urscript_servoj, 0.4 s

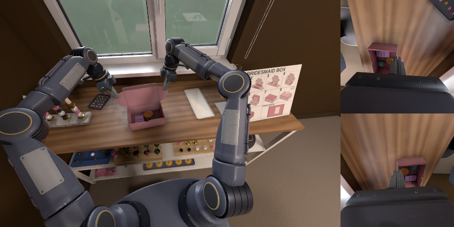R joints 7 50 41 51 -37 90 -66, 606 -130 168, 0 22 -97, -100 0 0, 1. L joints 12 53 52 52 -45 93 -63, 605 141 167, 0 -23 -97, 100 1 0, 1. Torso joints 373. Base. Head -14 50. Camera 49 -18 622, 62 -15 -77, -24 -97 0
servoj([0.1153, 0.8741, 0.7137, 0.8895, -0.6419, 1.5710, -1.1486]) # right
rq_move(253) # right
servoj([0.2059, 0.9172, 0.9143, 0.9010, -0.7888, 1.6186, -1.1040]) # left
rq_move(253) # left
set_torso([0.373])
set_base([0.000, 0.000, 0.0000])
set_head([-0.2428, 0.8740])

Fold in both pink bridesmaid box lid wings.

servoj([0.1254, 0.8411, 0.7026, 0.9492, -0.6287, 1.5261, -1.0363]) # right
rq_move(255) # right
servoj([0.2310, 0.8973, 0.9350, 0.9565, -0.7985, 1.5857, -0.9865]) # left
rq_move(255) # left
set_base([0.000, 0.000, 0.0002])
